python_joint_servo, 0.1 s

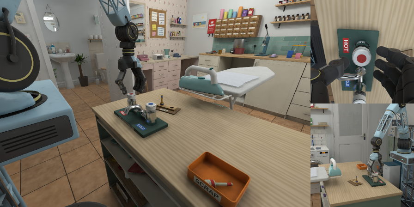R joints -39 23 -18 128 14 30 13, 513 199 146, 0 0 -100, 100 -3 0, 55, tips 0 -40 176, 30 38 178, 0 38 178, -30 38 178. Torso joints 477. Camera 129 -455 386, 59 70 -40, 76 -65 -1
arm.servo_j([-0.684, 0.405, -0.309, 2.237, 0.237, 0.528, 0.229])
arm.gripper.move(0.055)
arm.move_thumb(0.000, -0.040, 0.176)
arm.move_index(0.030, 0.038, 0.178)
arm.move_middle(0.000, 0.038, 0.178)
arm.move_ring(-0.030, 0.038, 0.178)
torso.move(0.477)

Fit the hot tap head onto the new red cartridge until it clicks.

arm.servo_j([-0.683, 0.408, -0.306, 2.239, 0.240, 0.523, 0.227])
arm.move_index(0.030, 0.039, 0.178)
arm.move_ring(-0.030, 0.039, 0.178)
